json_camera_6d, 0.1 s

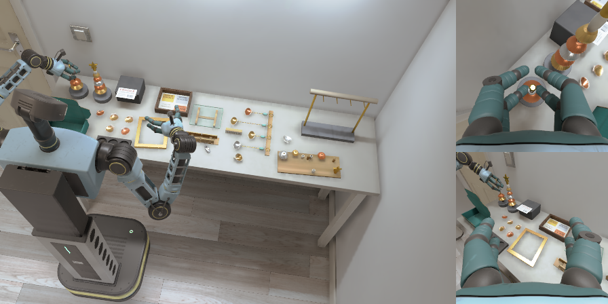R -266 -146 1652, -48 -53 70, 87 -38 31, 112, tips 19 -66 131, 19 66 131, -19 66 131, -19 -66 131. L -734 -382 1920, 50 9 86, 57 71 -41, 7, tips 19 12 131, 19 -12 131, -19 -12 131, -19 12 131. Base. Camera 1608, 6 -53 -85
{"right": {"position": [-0.266, -0.146, 1.652], "rotation": [-0.105, -0.755, -0.647, 0.871, -0.384, 0.307], "gripper": 0.112, "thumb": [0.019, -0.066, 0.131], "index": [0.019, 0.066, 0.131], "middle": [-0.019, 0.066, 0.131], "ring": [-0.019, -0.066, 0.131]}, "left": {"position": [-0.734, -0.382, 1.920], "rotation": [0.652, -0.693, -0.307, 0.567, 0.714, -0.410], "gripper": 0.007, "thumb": [0.019, 0.012, 0.131], "index": [0.019, -0.012, 0.131], "middle": [-0.019, -0.012, 0.131], "ring": [-0.019, 0.012, 0.131]}, "base": [0.000, 0.000, 0.000]}

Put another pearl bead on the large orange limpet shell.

{"right": {"position": [-0.266, -0.146, 1.652], "rotation": [-0.105, -0.755, -0.647, 0.871, -0.384, 0.307], "gripper": 0.112, "thumb": [0.019, -0.066, 0.131], "index": [0.019, 0.066, 0.131], "middle": [-0.019, 0.066, 0.131], "ring": [-0.019, -0.066, 0.131]}, "left": {"position": [-0.735, -0.374, 1.933], "rotation": [0.652, -0.693, -0.307, 0.567, 0.715, -0.410], "gripper": 0.016, "thumb": [0.019, 0.019, 0.131], "index": [0.019, -0.018, 0.131], "middle": [-0.019, -0.004, 0.126], "ring": [-0.019, 0.004, 0.125]}, "base": [0.000, 0.000, 0.000]}
